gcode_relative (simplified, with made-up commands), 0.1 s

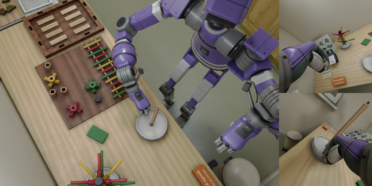R 439 -8 38, 5 24 -97, 16 96 24, 0, tips 15 39 123, 21 54 125, 6 54 125, -10 43 56. L 451 318 449, 0 0 -100, -100 0 0, 14, tips 15 -32 124, 23 -61 125, 6 -61 125, -10 -40 66. Base. Camera 817 237 1266, -32 -25 -92, -72 69 6

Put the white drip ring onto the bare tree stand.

T1 G91 G1 X0.0 Y0.0 Z0.0 A0.0 B0.0 C0.0 S2.6
T1 M100 (middle) -0.4 1.1 -0.3
T2 G91 G1 X0.0 Y0.0 Z0.0 A0.0 B0.0 C0.0 S13.9
